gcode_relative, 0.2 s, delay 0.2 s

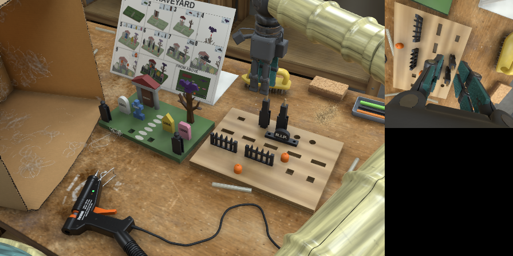R 823 -346 177, 0 1 -100, 91 -42 -1, 33. Base. Camera -54 -280 782, 74 11 -66, 11 -99 -4

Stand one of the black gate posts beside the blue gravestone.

G91 G1 X0.0 Y-0.5 Z-3.5
